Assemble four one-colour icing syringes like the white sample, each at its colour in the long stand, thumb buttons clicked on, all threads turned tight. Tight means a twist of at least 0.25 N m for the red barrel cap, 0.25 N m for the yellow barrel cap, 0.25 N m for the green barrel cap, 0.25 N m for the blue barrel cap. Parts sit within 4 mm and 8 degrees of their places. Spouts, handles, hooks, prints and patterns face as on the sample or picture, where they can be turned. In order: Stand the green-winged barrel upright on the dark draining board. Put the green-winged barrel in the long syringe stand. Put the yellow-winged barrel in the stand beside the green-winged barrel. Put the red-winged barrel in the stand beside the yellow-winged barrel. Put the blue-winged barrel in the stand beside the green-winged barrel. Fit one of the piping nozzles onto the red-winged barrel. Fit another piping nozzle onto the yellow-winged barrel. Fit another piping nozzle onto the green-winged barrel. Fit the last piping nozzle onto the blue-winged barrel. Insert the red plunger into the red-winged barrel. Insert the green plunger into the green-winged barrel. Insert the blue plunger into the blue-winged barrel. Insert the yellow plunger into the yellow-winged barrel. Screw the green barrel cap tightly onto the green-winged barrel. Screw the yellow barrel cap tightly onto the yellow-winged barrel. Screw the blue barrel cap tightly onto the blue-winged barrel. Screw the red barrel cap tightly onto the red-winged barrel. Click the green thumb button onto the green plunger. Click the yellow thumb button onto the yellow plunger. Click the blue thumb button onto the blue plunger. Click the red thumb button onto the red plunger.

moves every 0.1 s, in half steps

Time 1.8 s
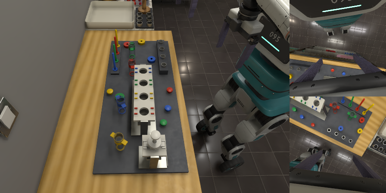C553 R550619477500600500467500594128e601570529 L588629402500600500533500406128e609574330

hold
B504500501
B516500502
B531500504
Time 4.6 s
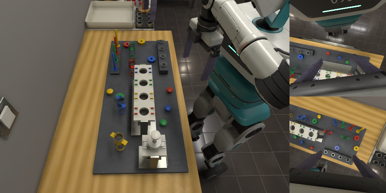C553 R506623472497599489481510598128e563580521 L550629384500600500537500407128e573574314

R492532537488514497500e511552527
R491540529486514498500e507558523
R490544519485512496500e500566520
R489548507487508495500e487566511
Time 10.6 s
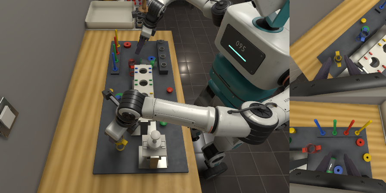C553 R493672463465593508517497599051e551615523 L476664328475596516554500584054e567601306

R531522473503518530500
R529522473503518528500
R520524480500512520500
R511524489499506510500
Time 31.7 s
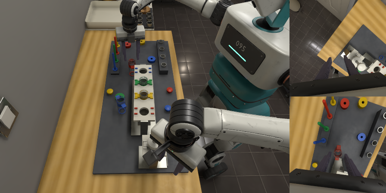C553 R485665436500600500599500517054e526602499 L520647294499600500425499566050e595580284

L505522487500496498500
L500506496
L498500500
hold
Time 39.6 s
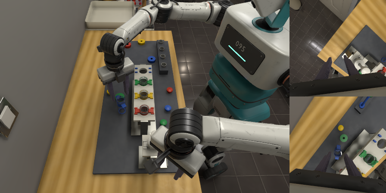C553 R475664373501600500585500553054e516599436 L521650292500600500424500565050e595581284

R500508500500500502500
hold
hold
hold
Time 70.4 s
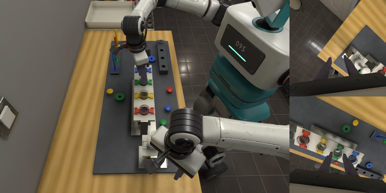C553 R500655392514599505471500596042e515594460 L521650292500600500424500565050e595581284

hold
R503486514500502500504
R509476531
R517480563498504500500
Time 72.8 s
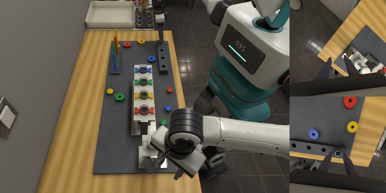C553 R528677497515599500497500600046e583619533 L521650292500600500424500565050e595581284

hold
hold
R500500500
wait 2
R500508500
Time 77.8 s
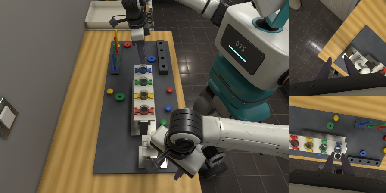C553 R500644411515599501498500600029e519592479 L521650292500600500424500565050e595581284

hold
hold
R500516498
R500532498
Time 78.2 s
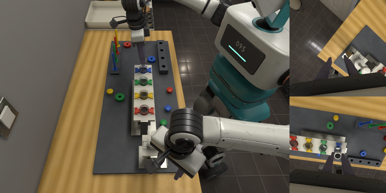C553 R500647411515599501498500600029e519593479 L521650292500600500424500565050e595581284

R500538500
R502536500
R502530500
R500522500500500500513
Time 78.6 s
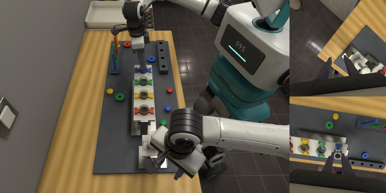C553 R500654411515599501498500600029e518596480 L521650292500600500424500565050e595581284

R500510500
hold
hold
R500500500
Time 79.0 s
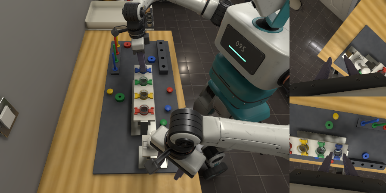C553 R500655411515599501498500600042e518597480 L521650292500600500424500565050e595581284

hold
hold
hold
R491488513500500500486
R481478530500502502500
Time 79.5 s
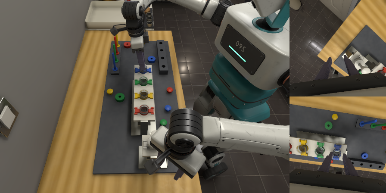C553 R499653413515599501498500600042e518597480 L521650292500600500424500565050e595581284

R466484556498506504500
R452498580501510506500
R443504593501510506500e524504554
R442506595501510506500
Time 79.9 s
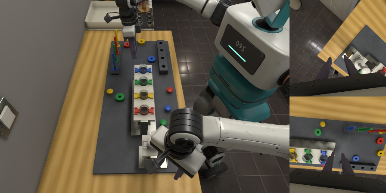C553 R488652430511599499505500600028e522597490 L521650292500600500424500565050e595581284

R443504593501510506500
R443506593503510506500
R443506593503510506500
R443506593503512508500
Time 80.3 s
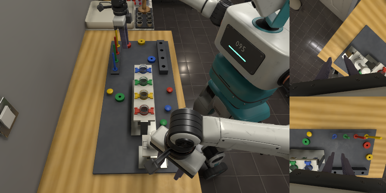C553 R476654451507600499513500599028e527600499 L521650292500600500424500565050e595581284

R443504593501512508500
R443504593501510508500e512498517
R443504593503510508500
R447506586503510506500
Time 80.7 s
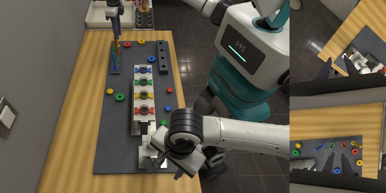C553 R464654471502600499521500598028e529600503 L521650292500600500424500565050e595581284

R460514563502506504500
R478522535500504504500
R489516513
hold
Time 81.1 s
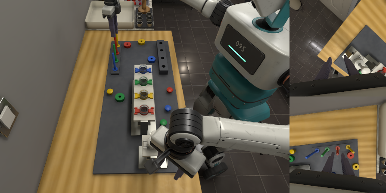C553 R459658478500600499524501597028e529602503 L521650292500600500424500565050e595581284

hold
hold
R500500500
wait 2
R500518500
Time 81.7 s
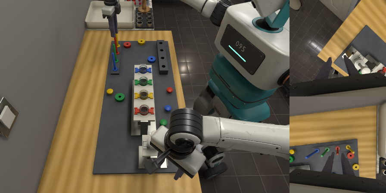C553 R459658478500600500523500597028e529602503 L521650292500600500424500565050e595581284

R500538500
R500544500
R500538500
R500522500
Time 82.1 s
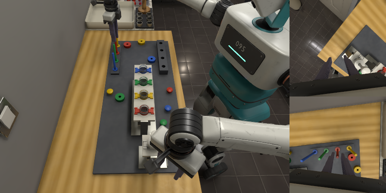C553 R459666478500600500524500597028e530605504 L521650292500600500424500565050e595581284

hold
hold
R500500500500500500472
hold
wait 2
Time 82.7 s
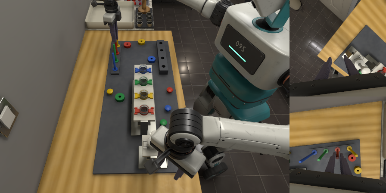C553 R459667478500600500524500597011e530605504 L521650292500600500424500565050e595581284

hold
hold
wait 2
R502480498
R502454496
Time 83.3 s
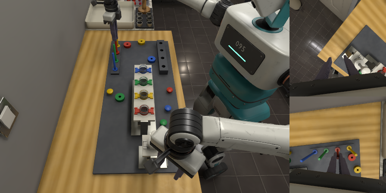C553 R459664478500600500524500597010e530605504 L521650292500600500424500565050e595581284

R503426488
R506408481
R509400475
R511400469
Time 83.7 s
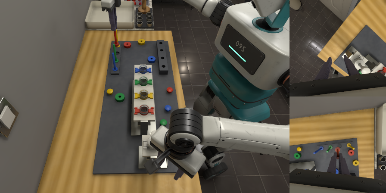C553 R461644474500600499524501597010e528598501 L521650292500600500424500565050e595581284

R514408458e491456471
R520424444
R526452423e495464474
R530478406e493472475
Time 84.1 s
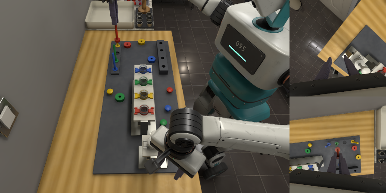C553 R466630459500600500524500597010e527590495 L521650292500600500424500565050e595581284

R534490402e491484475
R534494400e486488467
R534494400e486484461
R534492400e492472459
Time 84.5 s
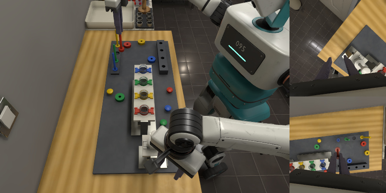C553 R473628437500600500524500597010e524586488 L521650292500600500424500565050e595581284

R534492400e491472453
R534492402e488478447
R534494400
R534492400
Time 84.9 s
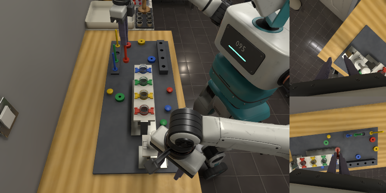C553 R480627415500600500524500597010e522581476 L521650292500600500424500565050e595581284

R534492400
R534494400
R534496400
R534496402
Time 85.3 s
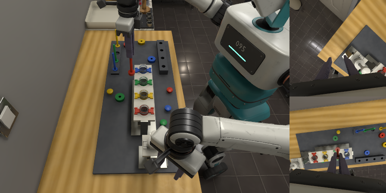C553 R488625393500600500524500597010e520578460 L521650292500600500424500565050e595581284

R534496402e507486419
R534498400e513488414
R534500400e514494408
R532500400
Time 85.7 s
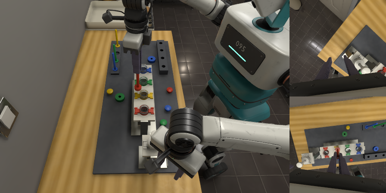C553 R495625371501600500524500597010e523576441 L521650292500600500424500565050e595581284

R532500402
R530502408
R523512433
R512520463
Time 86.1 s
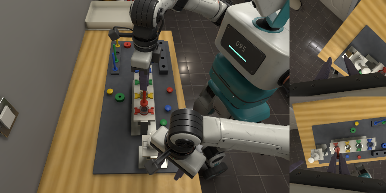C553 R501627354500600500523500597010e529578422 L521650292500600500424500565050e595581284

R502514486
R500506496
hold
hold
hold
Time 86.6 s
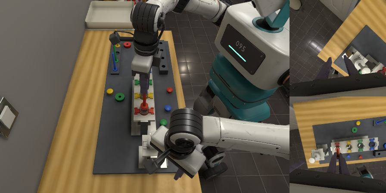C553 R501628353500600500524500597010e529579421 L521650292500600500424500565050e595581284

R500506500
R502514500
R502522500
R500528500
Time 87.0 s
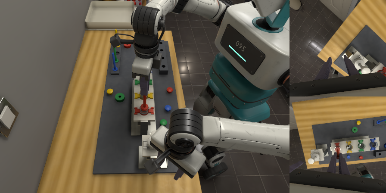C553 R502631353500600500523500597010e528580422 L521650292500600500424500565050e595581284

R500540500
R500556500
R500564498
R500562498
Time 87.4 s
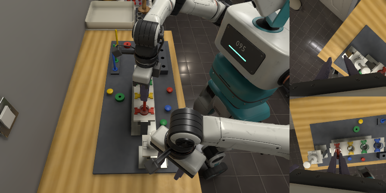C553 R502641353500600500524500597010e525584424 L521650292500600500424500565050e595581284

R500554500
R500546500
R500540500
R500532500
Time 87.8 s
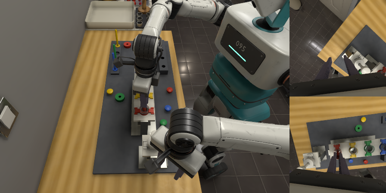C553 R502649353500600499524501597010e523588425 L521650292500600500424500565050e595581284

R500524500
hold
R498514500
R500504500
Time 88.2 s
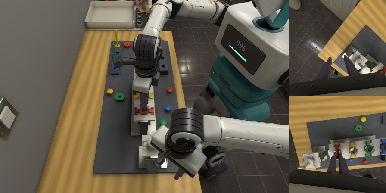C553 R502649353500600499524501597010e523588425 L521650292500600500424500565050e595581284

R500500500
R500498500
hold
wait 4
R500498498
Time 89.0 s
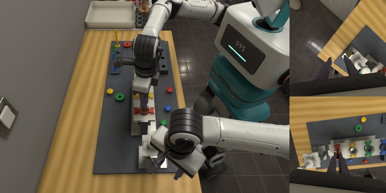C553 R502649353500600500524500597010e523588425 L521650292500600500424500565050e595581284

hold
hold
hold
R500500500500500500514
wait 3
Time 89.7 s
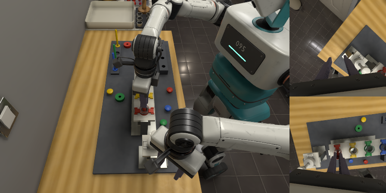C553 R501649353500600500523500597013e523588424 L521650292500600500424500565050e595581284

hold
hold
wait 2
R502478500
R499458506500500500504
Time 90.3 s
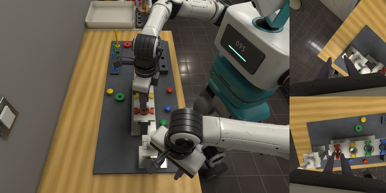C553 R502647353500600500524500597024e524587424 L521650292500600500424500565050e595581284

R487452532e501470524
R475462565
R465480586
R462500595
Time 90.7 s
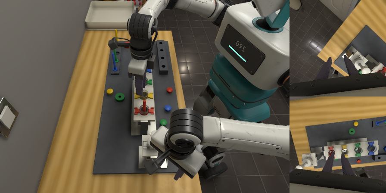C553 R497639365500600499523501597028e522582435 L521650292500600500424500565050e595581284

R462512597
R462516599
R462516599
R462516599
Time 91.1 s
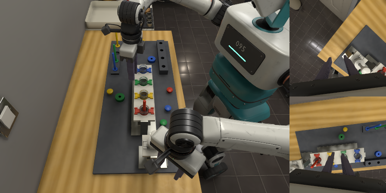C553 R488642386500600499523501597028e518584455 L521650292500600500424500565050e595581284

R462518597e500510574
R462518597e506508572
R462514597
R462514599
